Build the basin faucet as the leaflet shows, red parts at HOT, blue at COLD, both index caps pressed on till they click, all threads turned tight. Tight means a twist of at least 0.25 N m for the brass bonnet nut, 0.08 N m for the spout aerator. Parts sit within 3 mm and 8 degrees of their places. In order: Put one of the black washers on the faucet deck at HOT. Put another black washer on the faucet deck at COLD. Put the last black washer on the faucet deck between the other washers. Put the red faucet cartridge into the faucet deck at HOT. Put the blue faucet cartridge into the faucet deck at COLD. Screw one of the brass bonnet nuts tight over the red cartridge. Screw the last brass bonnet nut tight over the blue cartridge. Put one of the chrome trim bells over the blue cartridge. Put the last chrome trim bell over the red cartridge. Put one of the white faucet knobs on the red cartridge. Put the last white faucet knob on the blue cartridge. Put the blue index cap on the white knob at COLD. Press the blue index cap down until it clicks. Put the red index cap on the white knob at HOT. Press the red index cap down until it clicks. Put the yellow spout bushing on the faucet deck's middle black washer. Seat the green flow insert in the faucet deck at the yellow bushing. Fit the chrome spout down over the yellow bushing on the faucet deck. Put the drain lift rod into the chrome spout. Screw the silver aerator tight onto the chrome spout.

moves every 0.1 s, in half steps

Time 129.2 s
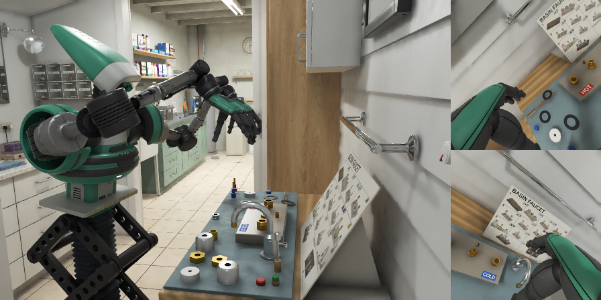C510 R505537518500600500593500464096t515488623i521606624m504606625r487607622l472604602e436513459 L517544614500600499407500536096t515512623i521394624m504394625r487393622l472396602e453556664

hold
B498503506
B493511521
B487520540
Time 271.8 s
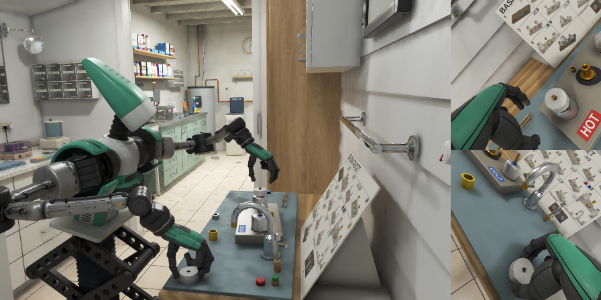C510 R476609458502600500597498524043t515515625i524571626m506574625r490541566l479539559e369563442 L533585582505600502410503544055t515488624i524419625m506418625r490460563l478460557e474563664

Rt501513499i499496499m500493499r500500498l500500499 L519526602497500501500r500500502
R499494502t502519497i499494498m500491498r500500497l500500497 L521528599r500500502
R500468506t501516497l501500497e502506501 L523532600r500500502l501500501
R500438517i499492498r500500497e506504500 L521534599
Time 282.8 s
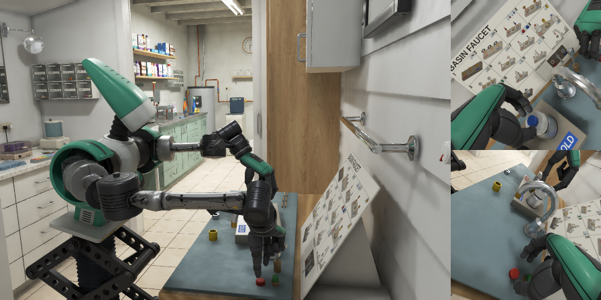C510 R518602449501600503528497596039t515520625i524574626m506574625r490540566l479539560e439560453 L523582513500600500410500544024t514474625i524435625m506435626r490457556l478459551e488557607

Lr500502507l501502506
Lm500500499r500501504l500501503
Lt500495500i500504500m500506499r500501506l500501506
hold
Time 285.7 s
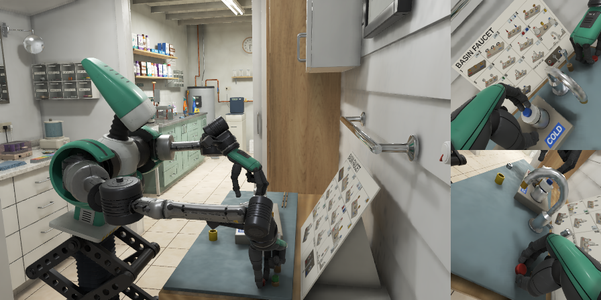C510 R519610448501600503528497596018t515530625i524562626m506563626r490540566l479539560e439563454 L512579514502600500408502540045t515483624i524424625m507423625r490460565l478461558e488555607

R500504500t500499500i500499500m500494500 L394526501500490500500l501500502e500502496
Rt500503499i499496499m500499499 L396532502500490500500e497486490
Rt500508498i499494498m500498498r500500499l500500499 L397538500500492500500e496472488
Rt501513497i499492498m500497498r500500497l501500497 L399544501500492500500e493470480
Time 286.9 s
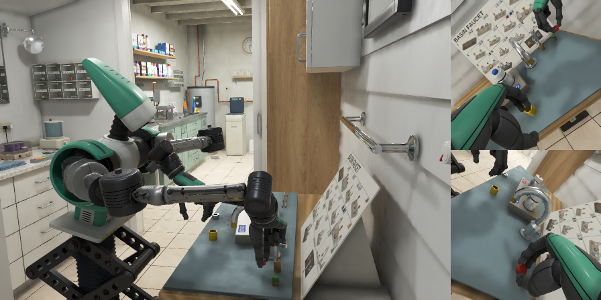C510 R519594448502600503528497596015t515531624i524560626m506560625r490540559l479539553e440557455 L474596515504600499404504528044t515483624i524424625m507424625r490460566l479461560e486549600

R502390516500510500500l500501499e500450504
R505406543500518500500l500501499
R505424573500524500500r499501499
R507446595500528500500
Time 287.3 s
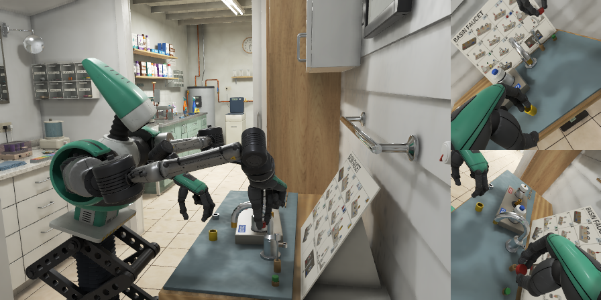C510 R519575456502600503538497592015t514530625i524560626m506560625r490541557l479540552e437549453 L474596515504600499404504528044t515483624i524424625m507424625r490460566l479461560e486549600

R510460605500528500500t502510497r499501499l500501499
R509476611500528500500t502511497r500501499e475492486
R511482614501528498500t502513496i498492497m500496498l500501499e484488491
R509488613501526498500r500501499e496490499
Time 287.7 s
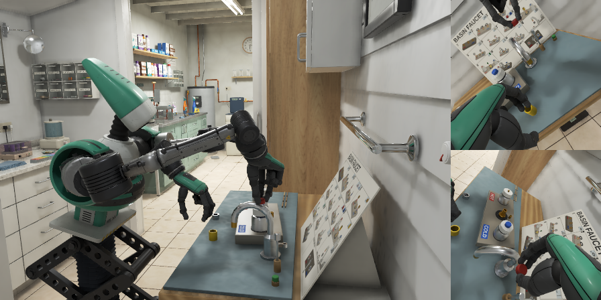C510 R521568478502600502555497583014t515531624i524560626m506560625r490542556l478541551e432547450 L475596515504600499404504528044t515483624i524424625m507424625r490460566l479461560e486549600

R509494613503526499500e505492504 L497500501
R511498614503526499500e509484510
R511502614500524500500
R511502614500524500500
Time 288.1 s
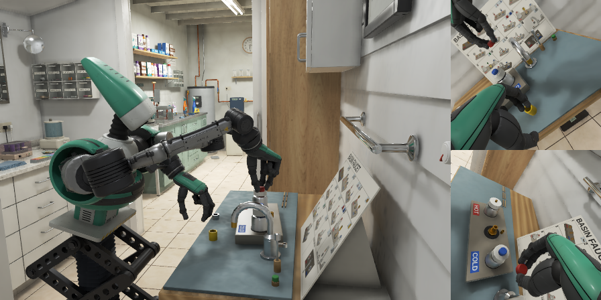C510 R524567501502600502569497572014t515531624i524560626m506560625r490543556l478542551e434544452 L474595515504600499404504528044t515483624i524424625m507424625r490460566l479461560e486548600

R509508613501524498500 L500502500
R511508612501526498500e532476532
R511512614501526498500e536472540
R509514613501526498500e543470549
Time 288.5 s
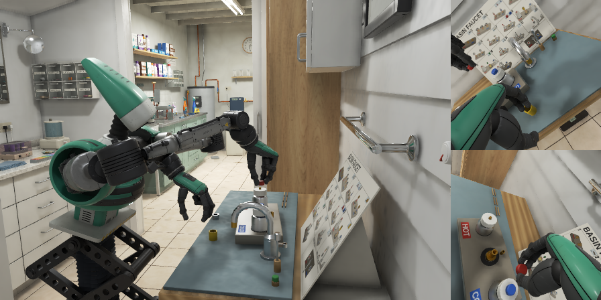C510 R526570524502600502581497559014t515531624i524560626m506560625r490543556l478542551e441540459 L474596515503600499404504528044t515483624i524424625m507424625r490460566l479461560e486549600

R509512613501524498500
R507518613500526500500
R509520611501528498500
R510528610501530498500e545476582
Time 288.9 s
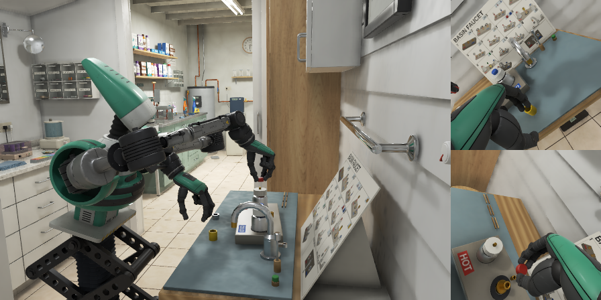C510 R528573547503600501590497544014t515531624i524560626m506560625r490543556l478542551e450535472 L474596515504600499404504528044t515483624i524424625m507424625r490460566l479461560e486549600

R508532604501530498500e538476584
R507532580501526498500
R503530553501522498500
R502520522501514498500
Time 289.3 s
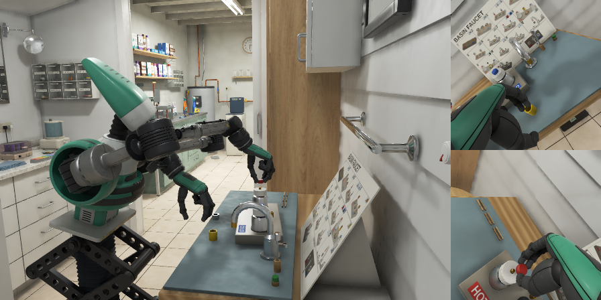C510 R529580564503600501596497526014t515531624i524560626m506560625r490543556l478542551e457532486 L474596515504600499404504528044t515483624i524424625m507424625r490460566l479461560e486549600

R500508506
hold
hold
hold
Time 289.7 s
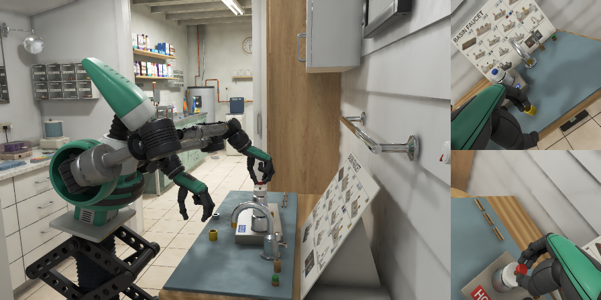C510 R529581565504600501597496524014t515531624i524560626m506560625r490543556l478542551e457532487 L474596515504600499404504528044t515483624i524424625m507424625r490460566l479461560e486549600

R498504499503500503500
R497510497506500507500
R497512497507500505500
R499508497
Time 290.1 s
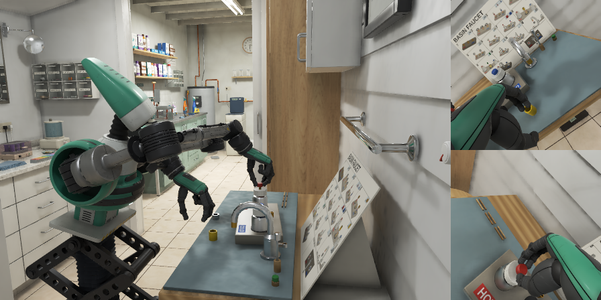C510 R529583564501600504597498524014t515531624i524560626m506560625r490543556l478542551e457534486 L474596515504600499404504528044t515483624i524424625m507424625r490460566l479461560e486549600

R500508500
R500508500
R499508502
R500506500
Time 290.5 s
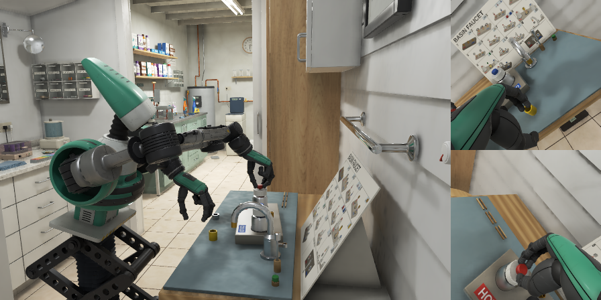C510 R529584564501600504597498524014t515531624i524560626m506560625r490543556l478542551e458535485 L474596515504600499404504528044t515483624i524424625m507424625r490460566l479461560e486549600

hold
hold
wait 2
R500500500t501509498i499493498m500497499
R500502500t500503499i500498499m500499499
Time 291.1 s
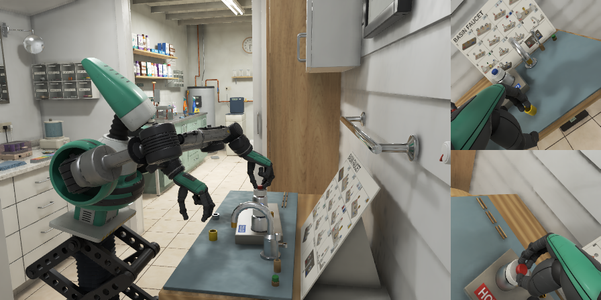C510 R529585564501600504597498524014t515531624i524560626m506560625r490543556l478542551e458535485 L474596515504600499404504528044t515483624i524424625m507424625r490460566l479461560e486549600

R499500502t500499500i500501500m500501500
R497496501499500502500t500499500i500502500
R497484501495500502500t500498500i499502500m500502500
R499474504491500501500t500498500i500502500m500503500
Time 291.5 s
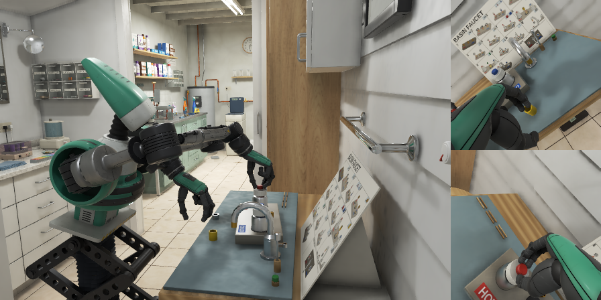C510 R529584564500600503597499524018t514529625i524562626m506562625r490543556l478542551e458535486 L474596515504600499404504528044t515483624i524424625m507424625r490460566l479461560e486549600

R498478506t500497500i500503500m500504500
R499490504t500499500i500504500r500499502l500499501
Rt501500500r500497503l501497503
Rt501501500i500501500r500498506l501498505
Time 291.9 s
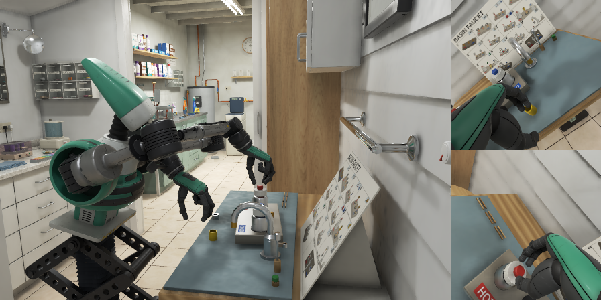C510 R529581565500600500597500524024t514527624i524566626m506566625r490541557l478540552e458533488 L474596515504600499404504528044t515483624i524424625m507424625r490460566l479461560e486549600

Rr500499504
Rt500506500i500493499m501495500r500500507l500500506
hold
Rt500505500i500493500m500495500
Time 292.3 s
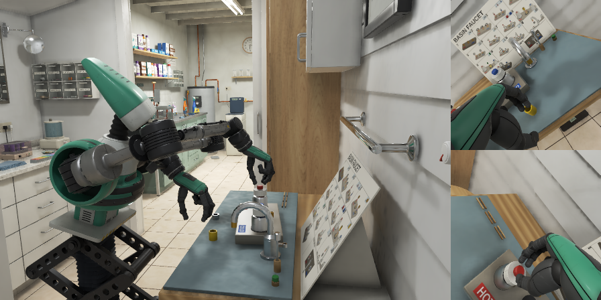C510 R529581565500600500597500524015t515531625i524561625m507562625r490540565l478539559e458533488 L474596515504600499404504528044t515483624i524424625m507424625r490460566l479461560e486549600

Rt500505500i500496500m500495500
Rt501507498i499498499m500497499
Rt502523491i498490496m499489495r500500498l501500498
Rt500504499i499498500m500498500r500501500l501500500
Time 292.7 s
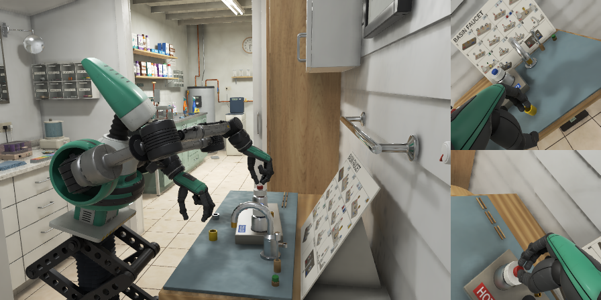C510 R529581565500600500597500524000t516542622i523555624m506556624r490540566l478539559e458533488 L474596515504600499404504528044t515483624i524424625m507424625r490460566l479461560e486549600

Rt501512495i499493498m499494497r500500498l501500498
Rt500503499i499497499m500499500r500500497l501500497
Rt499492503i501503501m500503502r500500501l500500501
R500504500r500500502l500500502
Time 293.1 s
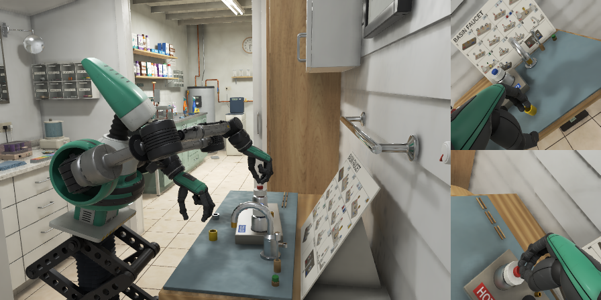C510 R529581565500600500597500524000t515544622i523554624m506554624r490540563l479539557e458533488 L474596515504600499404504528044t515483624i524424625m507424625r490460566l479461560e486549600

R500514500r500500502l500500502
R501522498t500497501r500500501l500500501e501500503
R501522498499500502500e501500503
R499528497e504510500
